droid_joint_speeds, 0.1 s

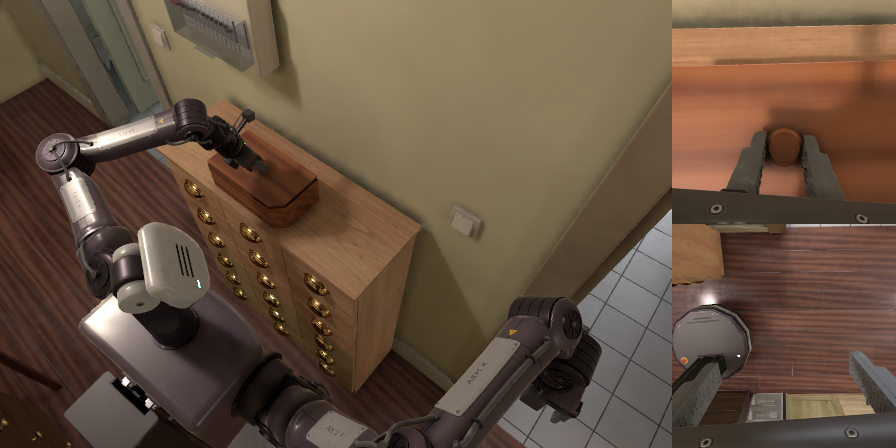R joints 7 140 -15 96 -78 49 91, 349 -528 224, 0 0 -100, 0 -100 0, 110. L joints 126 69 -112 112 -71 1 -58, 539 297 132, 47 -10 -88, -21 -98 0, 29. Torso joints 828. Base. Camera -11 -400 1087, 44 35 -83, 59 -80 -2

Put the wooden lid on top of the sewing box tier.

[0.00, 0.00, 0.00, 0.00, 0.00, 0.00, 0.00, 0.00, -0.05, 0.01, -0.02, 0.01, 0.05, -0.04, 0.00, 0.83, 0.000, 0.000, 0.000, 0.00]
